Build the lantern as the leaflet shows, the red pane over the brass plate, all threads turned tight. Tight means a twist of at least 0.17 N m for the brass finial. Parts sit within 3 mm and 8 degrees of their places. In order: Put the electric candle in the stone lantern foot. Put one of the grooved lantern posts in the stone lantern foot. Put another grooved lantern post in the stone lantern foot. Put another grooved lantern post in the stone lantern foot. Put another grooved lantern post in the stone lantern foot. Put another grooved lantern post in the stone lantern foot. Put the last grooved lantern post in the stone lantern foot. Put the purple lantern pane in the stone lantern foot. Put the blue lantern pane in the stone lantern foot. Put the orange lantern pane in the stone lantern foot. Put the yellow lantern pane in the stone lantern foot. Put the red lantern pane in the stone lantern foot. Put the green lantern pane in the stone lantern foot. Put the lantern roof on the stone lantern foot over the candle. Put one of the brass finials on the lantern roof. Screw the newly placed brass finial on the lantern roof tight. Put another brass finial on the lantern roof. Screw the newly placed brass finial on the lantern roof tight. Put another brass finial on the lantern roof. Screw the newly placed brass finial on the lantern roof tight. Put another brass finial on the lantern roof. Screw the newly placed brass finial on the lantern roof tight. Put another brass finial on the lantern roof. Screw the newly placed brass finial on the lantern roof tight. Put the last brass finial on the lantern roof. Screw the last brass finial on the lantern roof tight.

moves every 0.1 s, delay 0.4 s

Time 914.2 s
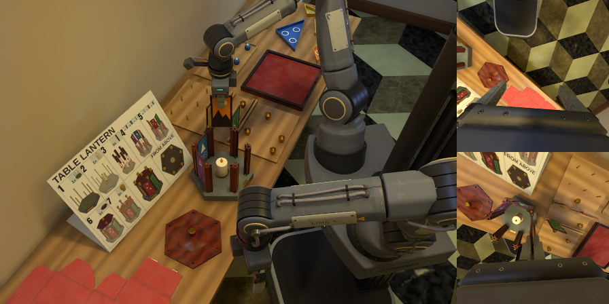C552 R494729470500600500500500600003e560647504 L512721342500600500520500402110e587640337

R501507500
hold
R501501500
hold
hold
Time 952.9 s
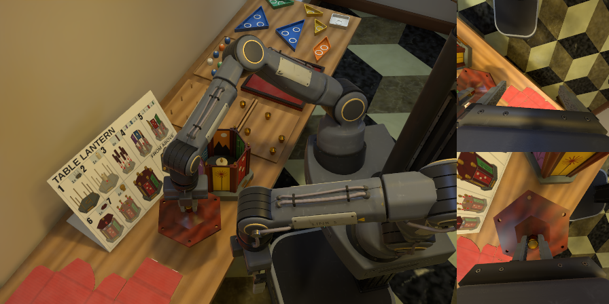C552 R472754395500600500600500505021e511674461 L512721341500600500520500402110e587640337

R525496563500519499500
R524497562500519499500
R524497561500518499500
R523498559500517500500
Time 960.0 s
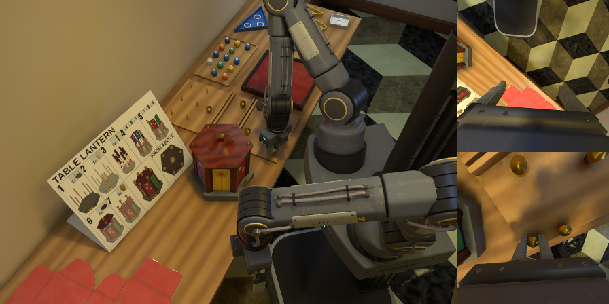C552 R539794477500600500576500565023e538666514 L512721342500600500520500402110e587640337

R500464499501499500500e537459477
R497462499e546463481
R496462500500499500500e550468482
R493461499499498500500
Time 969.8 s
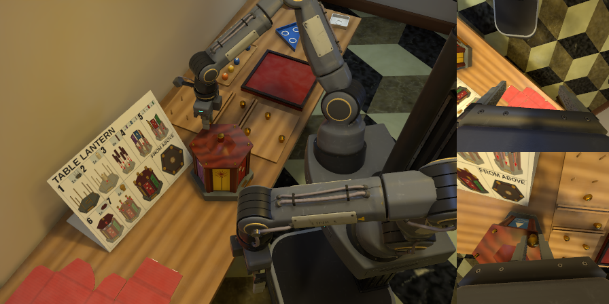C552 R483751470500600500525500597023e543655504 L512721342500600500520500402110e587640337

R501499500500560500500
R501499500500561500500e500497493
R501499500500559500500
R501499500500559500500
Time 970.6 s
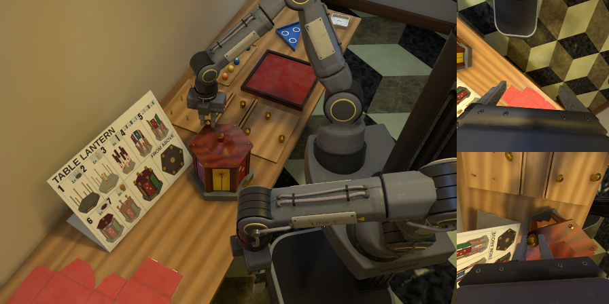C552 R483751470500600500595500469023e544650496 L512722342500600500520500402110e587640337

R500499500500560500500
R500499500500559500500
R500499500500560500500
R501499500500561500500
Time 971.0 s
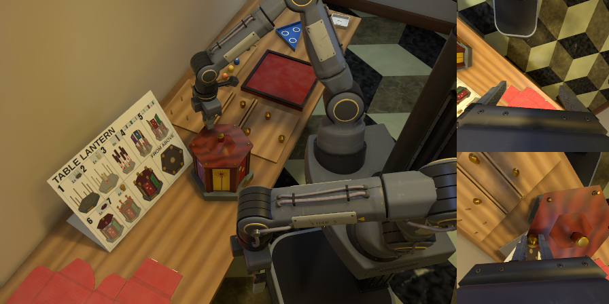C552 R483751470500600500535500406023e544648492 L512721342500600500520500402110e587640337

R501499500500560500500
R501499501500560500500e499498493
R501499501500560500500
R501499501500559500500
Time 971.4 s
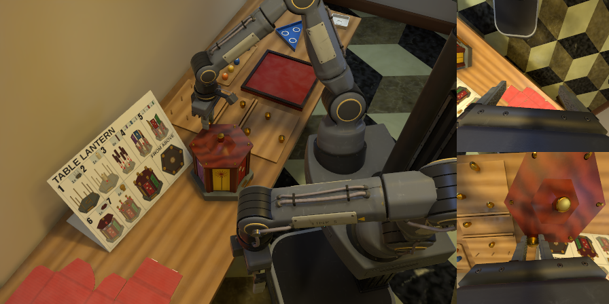C552 R483751470500600500449500414023e545647488 L512721342500600500520500402110e587640337

R501499501500556500500
R501499501500535500500
R501499501500513500500
hold
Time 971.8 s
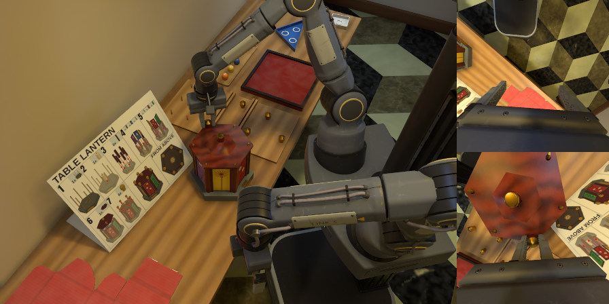C552 R483751470500600500401500485023e545645484 L512721342500600500520500402110e587640337

hold
R501499501500493500510
R501499501500484500507
R501499501500467500500
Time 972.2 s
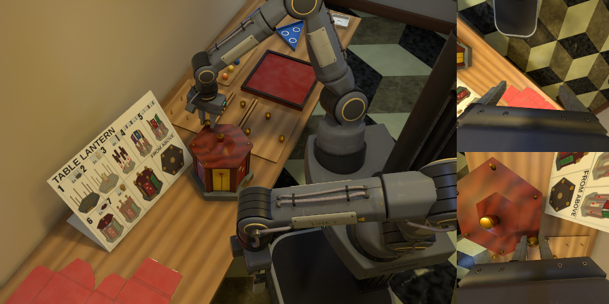C552 R483751470500600500407500538023e545644481 L512722341500600500520500402110e587640337

R501499501500450500500
R501499501500441500500
R501500500500439500500
R501500499500440500500
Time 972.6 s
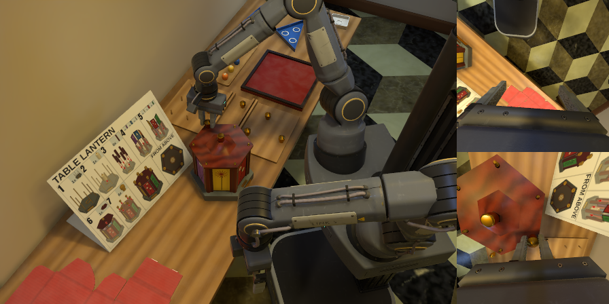C552 R483751470500600500404500529023e545645482 L512721341500600500520500402110e587640337

R501499500500439500500
R501499500500440500500
R501499500500441500500
R501500500500441500500e499505512
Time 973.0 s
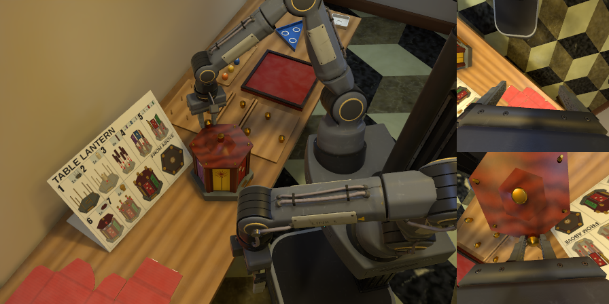C552 R483751470500600500408500462030e545646485 L512721342500600500520500402110e587640337

R501500500500440500500
R502499500500440500500
R502499500500440500500
R501499500500439500500
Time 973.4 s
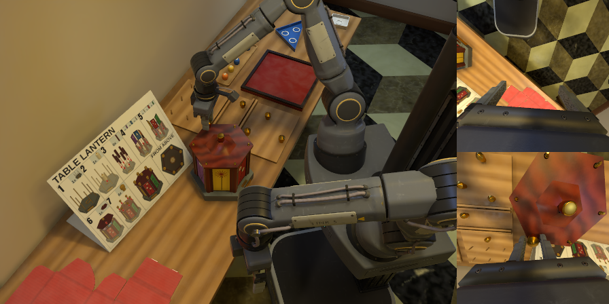C552 R483751470500600500483500402030e544647489 L512721342500600500520500402110e587640337

R501500500500441500500
R501500500500441500500
R501499500500440500500
R501499500500440501500
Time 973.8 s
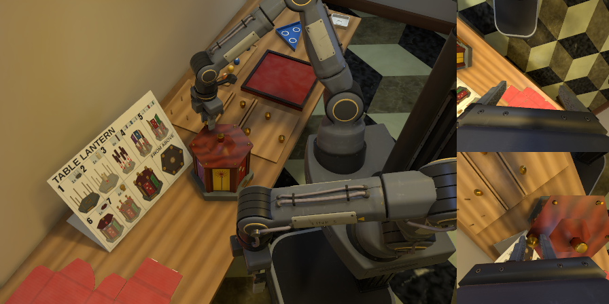C552 R483751470500600500566500425030e544649494 L512721342500600500520500402110e587640337

R501499500500440501500e499507512
R501500500500439500500
R501499500500442500500
R501499500500447500500
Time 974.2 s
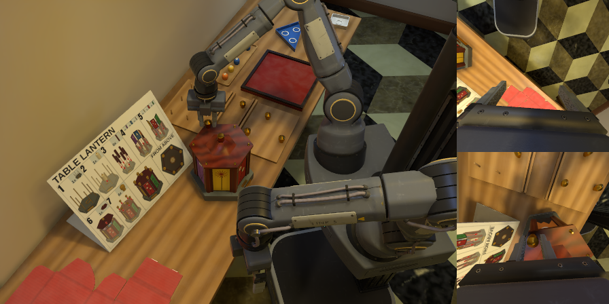C552 R483751470500600500600499504030e544651498 L512721342500600500520500402110e587640337

R501499500500457500470
R501500499500469500500
R501500500500485500500
R501499500500515500500
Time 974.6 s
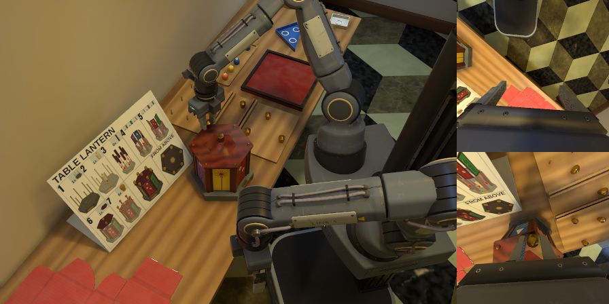C552 R483751470500600500560500580030e544654502 L512721342500600500520500402110e587640337

R501499500500544500500
R501499500500557500500
R501499500500560500500
R501499500500560500500
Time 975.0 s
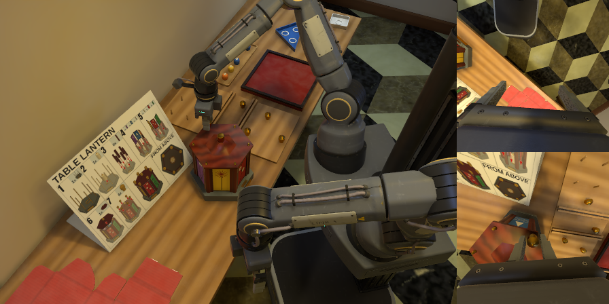C552 R483751470500600500518500598026e543655504 L512721342500600500520500402110e587640337

R501499500500560500500
R501499500500560500500e500496493
R501499500500560500500
R501499500500560500500
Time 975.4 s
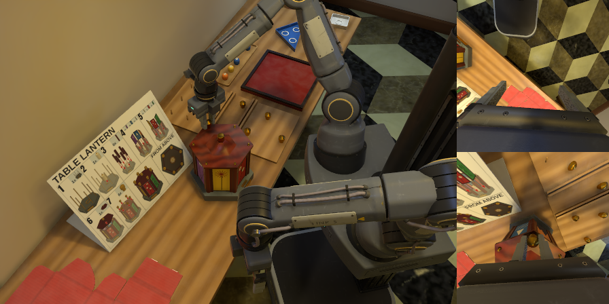C552 R483751470500600500580500560023e544653500 L512721342500600500520500402110e587640337

R501499500500559500500
R501499500500560500500
R501499500500561500500
R501499500500560500500
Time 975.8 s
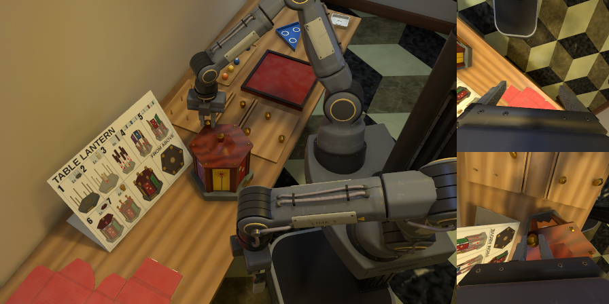C552 R483751470500600500597500475023e544650497 L512721342500600500520500402110e587640337

R501499500500560500500
R501499500500560500500
R501499500500560500500
R501499500500560500500e499498493
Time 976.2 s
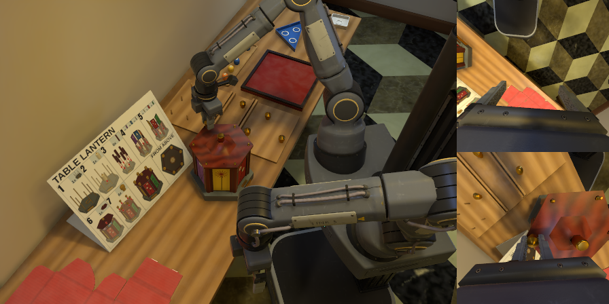C552 R483751470500600500543500409023e544648492 L512721342500600500520500402110e587640337

R501499500500560500500
R501499500500560500500
R501499500500559500500
R501499500500559500500
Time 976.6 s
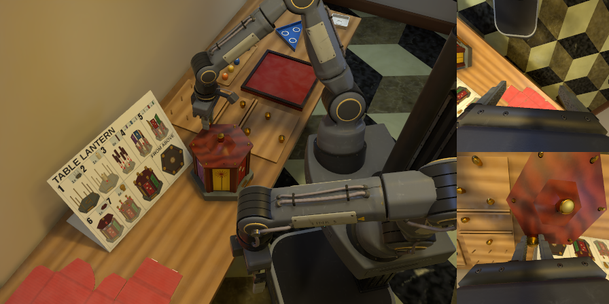C552 R483751470500600500456500410023e544647488 L512721342500600500520500402110e587640337

R501499500500555500500
R501499500500535500500
hold
R501499500500502500500
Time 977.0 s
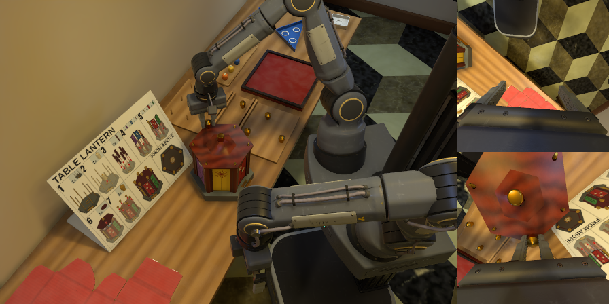C552 R483751470500600500402500478023e544645484 L512721342500600500520500402110e587640337

hold
hold
R501499500500494500510
R501499500500485500507
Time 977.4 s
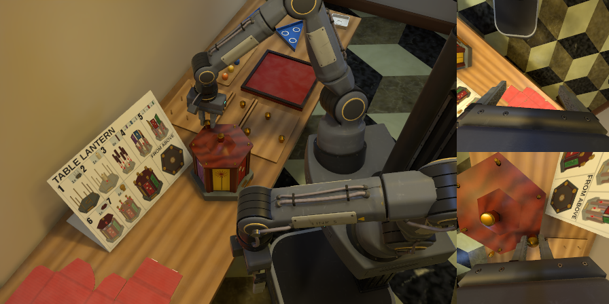C552 R483751470500600500405500531023e544645481 L512721342500600500520500402110e587640337

R501499500500468500500
R501499500500453500500
R501499500500447500500
R502499500500446500500
